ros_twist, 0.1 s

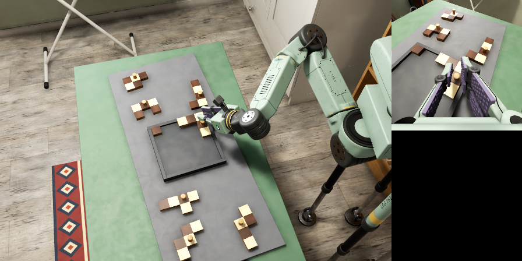R 674 -171 105, 53 -60 -60, -73 -68 2, 16. Base. Camera 736 594 1163, -2 -55 -83, -100 5 -1

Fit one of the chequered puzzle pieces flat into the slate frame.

twist: {linear: {x: 0.005, y: 0.001, z: -0.025}, angular: {x: -0.06, y: 0.06, z: 0.16}}
gripper: {position: 0.030}
cmd_vel: {linear: {x: 0.000, y: 0.000}, angular: {z: 0.00}}
